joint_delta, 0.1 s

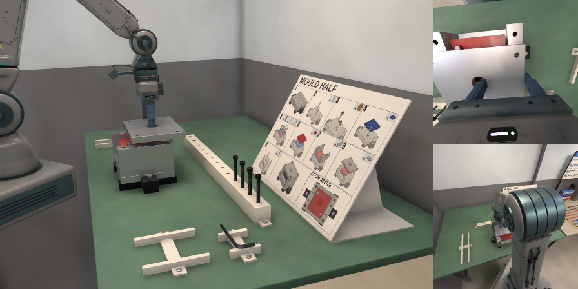R joints 31 10 -9 124 2 46 -1, 355 -241 989, 1 0 -100, 65 76 0, 79. Torso joints 509. Base. Camera -532 -1006 1263, 82 50 -29, 51 -86 -3

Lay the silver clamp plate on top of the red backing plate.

R492485499518483497519486 B500500500
